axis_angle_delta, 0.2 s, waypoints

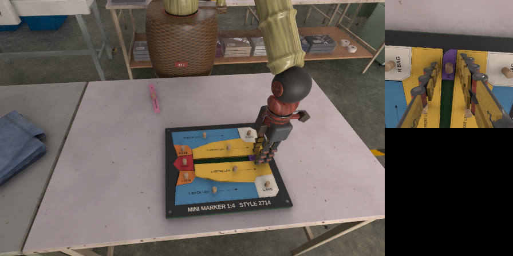R 711 277 841, 0 0 -100, 98 19 0, 34. Base. Camera 1087 53 1401, -65 1 -76, 0 100 1

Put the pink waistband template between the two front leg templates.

position: 0.0 0.0 1.3; rotation: -0.22 -0.09 0.97 0.6
base: 0.1 -0.1 0.0
